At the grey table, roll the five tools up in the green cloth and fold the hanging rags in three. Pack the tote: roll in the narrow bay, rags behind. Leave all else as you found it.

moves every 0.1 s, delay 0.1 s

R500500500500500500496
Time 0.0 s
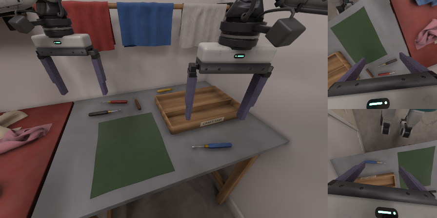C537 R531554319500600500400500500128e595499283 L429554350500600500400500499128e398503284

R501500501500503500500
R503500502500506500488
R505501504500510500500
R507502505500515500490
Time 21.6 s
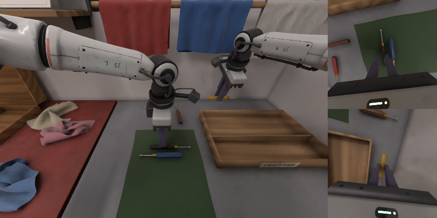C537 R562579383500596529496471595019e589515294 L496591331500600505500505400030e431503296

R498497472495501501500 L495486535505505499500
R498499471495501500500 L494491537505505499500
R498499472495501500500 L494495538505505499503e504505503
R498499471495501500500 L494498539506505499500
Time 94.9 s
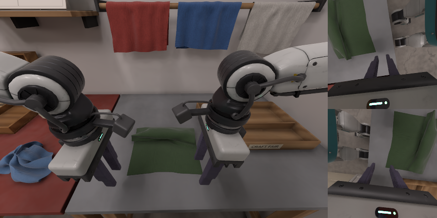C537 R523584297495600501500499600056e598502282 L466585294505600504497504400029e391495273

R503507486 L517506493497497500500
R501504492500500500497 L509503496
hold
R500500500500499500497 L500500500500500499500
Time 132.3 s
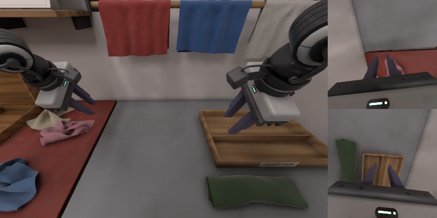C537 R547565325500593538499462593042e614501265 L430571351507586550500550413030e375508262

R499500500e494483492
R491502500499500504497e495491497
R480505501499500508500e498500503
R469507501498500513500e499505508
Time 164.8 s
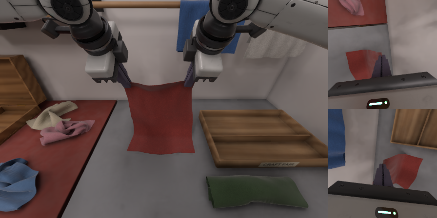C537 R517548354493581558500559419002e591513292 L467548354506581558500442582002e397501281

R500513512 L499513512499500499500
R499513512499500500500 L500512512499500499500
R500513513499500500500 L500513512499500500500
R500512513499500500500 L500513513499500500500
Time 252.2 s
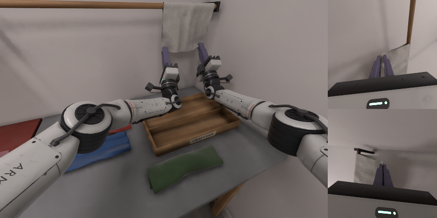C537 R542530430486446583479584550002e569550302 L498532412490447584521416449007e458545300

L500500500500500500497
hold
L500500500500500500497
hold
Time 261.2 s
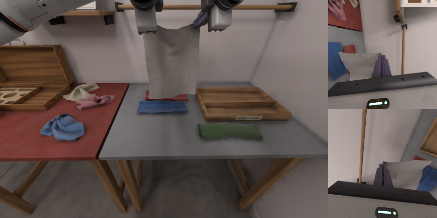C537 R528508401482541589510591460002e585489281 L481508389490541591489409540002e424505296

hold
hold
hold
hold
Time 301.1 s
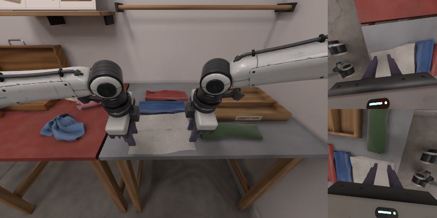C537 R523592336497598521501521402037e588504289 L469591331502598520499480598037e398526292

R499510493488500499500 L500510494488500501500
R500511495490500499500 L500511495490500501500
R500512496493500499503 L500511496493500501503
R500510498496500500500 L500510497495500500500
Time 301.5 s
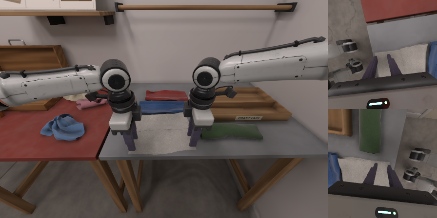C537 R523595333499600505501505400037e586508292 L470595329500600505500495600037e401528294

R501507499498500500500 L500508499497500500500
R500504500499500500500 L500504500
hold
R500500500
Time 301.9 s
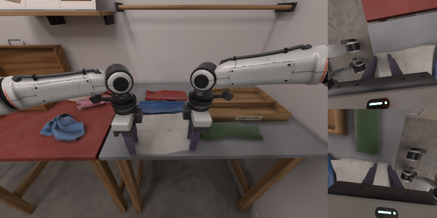C537 R523599333500600500501500400040e585511294 L469598328500600499499501600040e402530295

hold
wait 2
R500501500 L500502500
R500504500 L500505500
R500507500 L500507500
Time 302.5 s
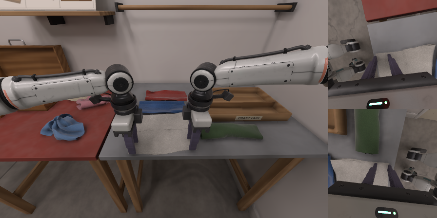C537 R523599333500600501501501400040e585511294 L470599328500600500499500600040e402531295

R500507500 L500507500
R500504500 L500507500
R500504500500500500497 L500508500500500500497
R500504500499500500496 L500507500
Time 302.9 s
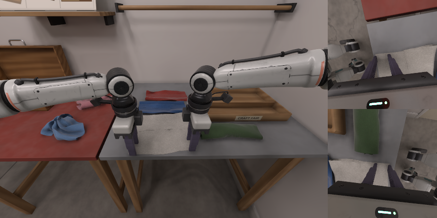C536 R523601333500600501501501400040e585512295 L469601329500600500499500600040e402531295

R500504500499500500509 L500505500
R500503500 L500504500
hold
R500503501500500500497 L500503501500500500497
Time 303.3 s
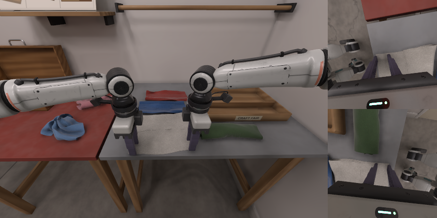C536 R523601333500600500501500400036e585512295 L470600328500600500499500600037e402531295

R500503502500500500496 L500503502499500500496
R500503502500500500493 L500503502499500500497
R500503503500500500493 L500503503
R500503503500500500494 L499504503500500500496
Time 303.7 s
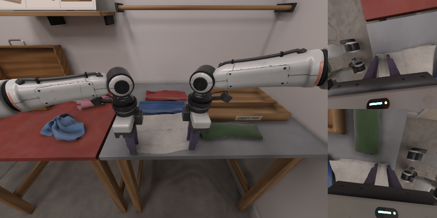C536 R523600333500600500501500400033e584512295 L470600329500600500499500600031e402531295

R501503503 L499504503
R501503503500500500496 L499504503500500500496
R500503503
R500503503500500500496 L500504503500500500496
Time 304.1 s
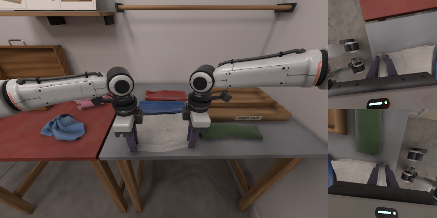C536 R523601334500600501501501400023e584512295 L470600330500600500499500600023e402532296

R500503503 L500505504
R500504503500500500496 L500504503500500500496
R500504503 L499504503
R500503503500500500496 L499504503499500500496
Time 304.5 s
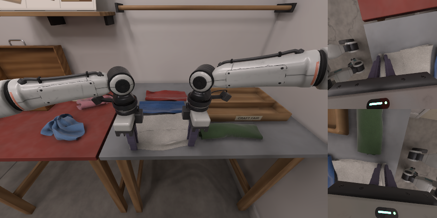C536 R523601335499600501501501400016e584513295 L470600331500600500500500600015e403532296

R500503503 L499504504
R500503503500500500497 L500504503500500501497
R500503503 L500503503
R500503503500500500497 L500504503500500500497
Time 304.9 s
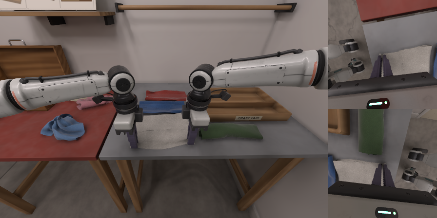C536 R523601336499600501501501400008e584513295 L470600332500600500500500600006e404532296

R501503503 L499504503
R501503503499500500497 L499504502
hold
R500503501 L500504502500500500497
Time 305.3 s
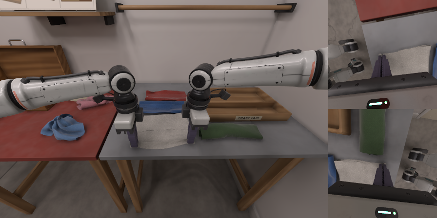C536 R523601337499600500501500400002e583513296 L469600333500600500500500600002e404532296

R500503500500500500504 L500505501
hold
L500505501500500500504
R500502501
hold
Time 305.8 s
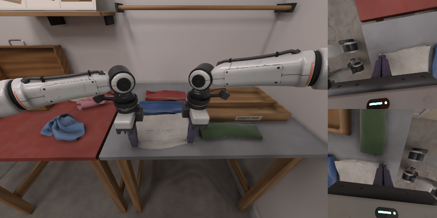C536 R523600337499600500501500400003e583513296 L470600333500600500500500600002e404532296

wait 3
R500499500 L499502501
R500496501500501499500 L499498501
R501491502 L500493501
R500486502 L500488502
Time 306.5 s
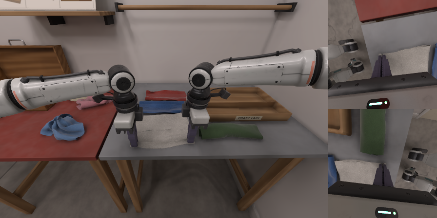C537 R523600337500600500500500400003e583513295 L469600333500600500500500600002e404532296

R500486502 L500486503
R500487503 L500487504
R500487505 L500488504499500501500
R500488506 L500488505
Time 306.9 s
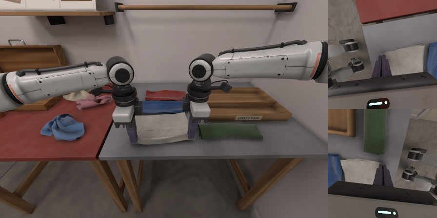C537 R523594338500600500500500400003e583511295 L469595334500600500499500600002e404529296

R500489508 L500489507
R500490509 L499490508
R499491510 L499491510
R499492511 L499492511
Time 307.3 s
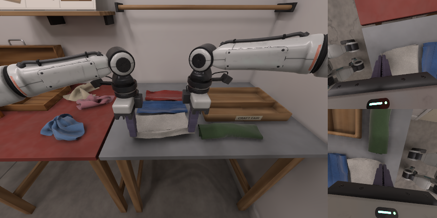C537 R523589342500600500500500400003e581510295 L469590337500600499500501600002e406527297

R500494512e491498502 L499494511
R499497513 L499496512501500500500
R499498514 L500498513
R500500513 L500500514
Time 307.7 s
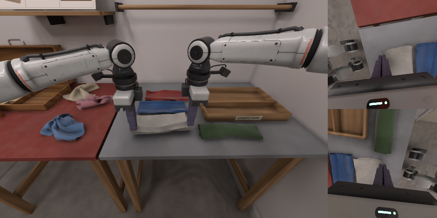C537 R523586347500600500500500400003e577510296 L469587342500600499500501600002e409526298

R500501514 L499501514
R499502514 L499502513
R499503514 L499503513
R500503514 L499503514
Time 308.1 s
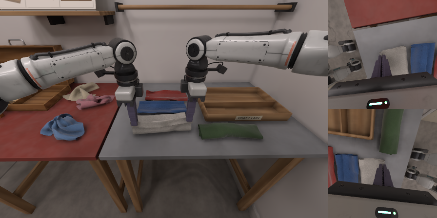C537 R523586354500600500500500400003e572513298 L469587348500600500500500600002e413527299

R500504513 L500503514e510498503
R500504513 L499504513
R500505513 L499505512
R499507512 L499507511
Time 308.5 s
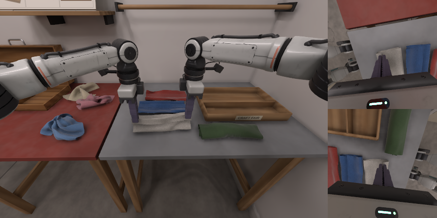C537 R523587359500600500500500400003e569515300 L468588354500600500500500600002e416527300

R499508512 L499508511
R500508512 L499509510
R500509511 L499510510
R500510509 L500510509
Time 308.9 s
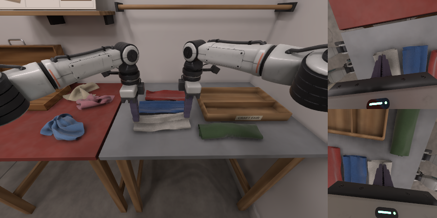C537 R522591364500600500500500400003e564519302 L468591358500600500500500600002e420529301

R499510507 L500509507
R499508506 L499509506
R499507505 L499507504
R500505504 L500505503
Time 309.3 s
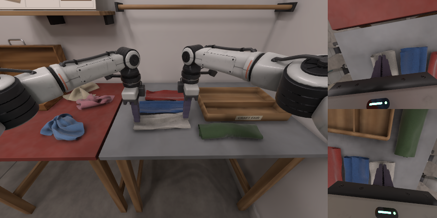C537 R522595367500600500500500400003e560523303 L468596362500600500500500600002e422531302

hold
R500501500
hold
hold
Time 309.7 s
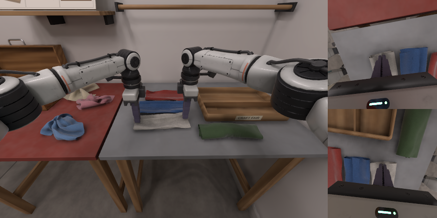C537 R522596368500600500500500400003e559525303 L468597362500600500500500600002e423532302

R500502504500500502515 L500501504500500498516
R500504507500500504500 L500502507500500496500
R500504506 L500502505
L499501502500500499500
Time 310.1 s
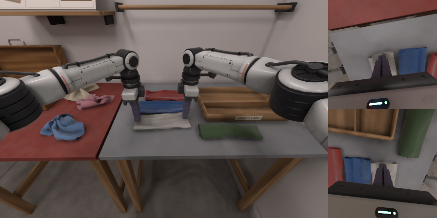C537 R522597370497600500500500400003e558527303 L468597364503600500499500600015e423533302

L500500500
hold
R500498502 L500498502
R500495504501500500500 L500495504501500500500
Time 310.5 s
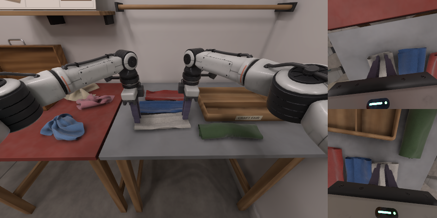C537 R522597370497600500500500400018e558527303 L468598364504600500500500600018e423533302

R499494506503500500500 L500493506503500500500
R500493508505500500500e504491499 L500493508505500500500
R501494510506500500500e507489497 L500494510506500500500
R500495510507500500500e509491498 L500495510507500500500
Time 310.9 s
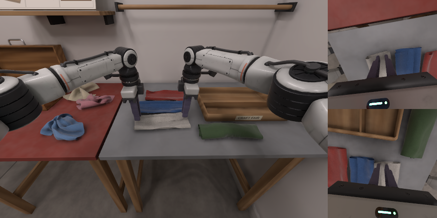C537 R522595373497600504500504400018e558525303 L468595367503600504500496600018e423531302

R500495510507500500500 L500496510507500500500
R500494510507500500500 L500495510507500499500
R500495509506500500500 L500495510506500500500
R500496508505500500500 L500495508505500500500
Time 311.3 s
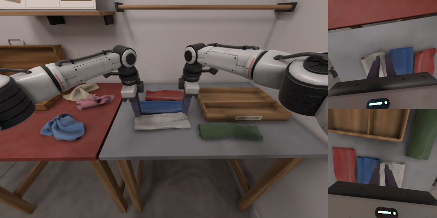C537 R522593377497599515500515401018e561522302 L467593371504599514500486599018e420530301

R500497507504500500500 L501497506504500500500
R500497505 L500498504
R500499502501500500500 L500499502501500500500
R500500500
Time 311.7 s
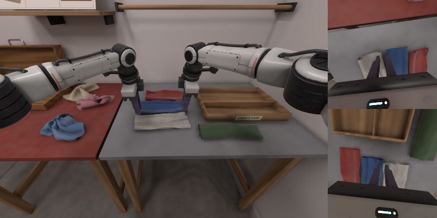C537 R522591380497598520500520402018e562521302 L468591374504598520500480598018e419530301

hold
hold
hold
R499500499 L499500499 B501500500
R499500498 L499500498 B502500499
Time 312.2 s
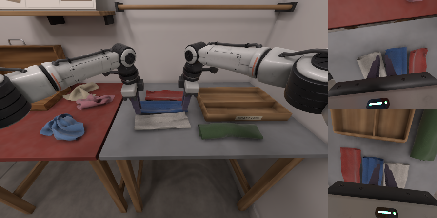C537 R522591380497598521500521402018e562520302 L468591374504598521500479598018e419530301

R500500498 L500500497 B503500499
R500500497 L500500496 B504500499
R499500495 L499500495 B505500499
R499501494500499500500 L498500494e494495498 B506500498
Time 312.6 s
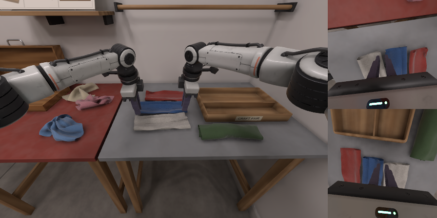C537 R522591379497598521500521402018e563520302 L467591373504598521500479598018e418530301

R499500493 L499500493 B507500497
R499500492 L499500492500499500500 B508500497
R497500491 L498500490 B508500497
R497500491 L496500489 B509500497
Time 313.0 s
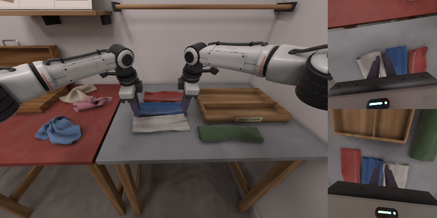C537 R521591376497598521501521402018e566518301 L467591370504598521499479598018e415528300

R497500490500499500500 L496500488 B511500497
R496500489 L497501488499499500500 B512500497
R496500488e506492497 L497501487 B512500496
R497499487e505491497 L497500486 B513500496
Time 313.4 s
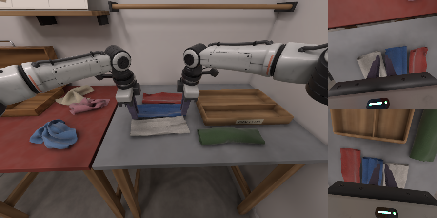C537 R519591371497598521502521402018e570515300 L465591364503598520498480598018e409528298

R497500486499499500500 L496500485500499500500 B514500495
R496501486 L496501485 B514500495
R496500485500499500500 L496500484 B515500495
R495500484 L495499483500499500500 B515500495
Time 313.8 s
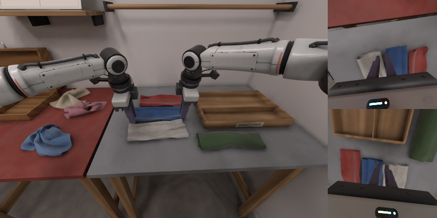C537 R518591365496598521503521402018e573513299 L464591357503598521497479598018e403528296

R495500485500499500500 L495500483 B516500495
R495500485 L495500482 B516500495
R495500484499499500500 L495500482499499500500 B517500495
R495500483499499500500e503493496 L496500482 B517500495
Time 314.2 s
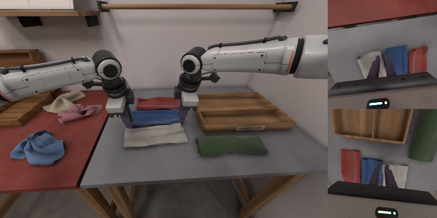C537 R516591359496598521504521402018e575511297 L462591351503598521496479598018e399528293

R495500484500499500500e503492496 L496500482500499500500 B517500495
R495500483500499500500e504493496 L495500481500499500500 B516500494
R495500483e504495497 L496500482500499500500 B516500494
R496500484500499500500e503495497 L496500482499499500500 B517499495
